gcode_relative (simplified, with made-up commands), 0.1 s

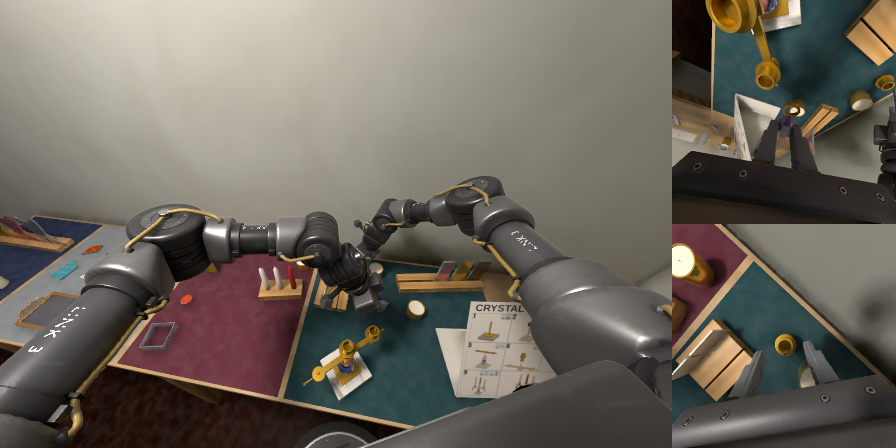R 647 -249 919, 26 16 -95, 53 -85 0, 53. L 384 -200 1071, -6 -50 -87, 99 -12 0, 18. Base. Camera 130 -21 1617, 71 -18 -68, -25 -97 0

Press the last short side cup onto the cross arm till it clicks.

T1 G91 G1 X0.3 Y0.7 Z-11.1
T2 G91 G1 X0.0 Y0.0 Z0.0 A0.0 B0.0 C0.0 S13.9
